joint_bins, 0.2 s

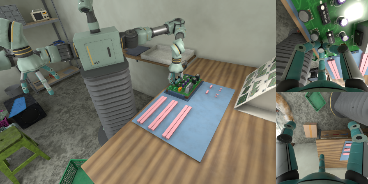R joints 111 58 -75 122 -119 144 103, 354 -282 318, 0 0 -100, 0 100 0, 142, tips 0 -82 147, 71 41 147, -71 41 147. L joints 68 100 -84 133 -122 89 51, 248 444 69, 0 -4 -100, 73 68 -3, 13, tips 0 11 145, 13 -5 145, -15 -10 146. Torso joints 336. Base. Camera 996 19 624, -79 16 -59, 28 95 -12

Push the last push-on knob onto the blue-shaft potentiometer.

128 129 128 129 128 128 128 255 128 128 128 128 128 128 128 128 128 128 129 130 129 128 130 127 31 128 131 128 130 127 128 126 126 128 128 128 128 128
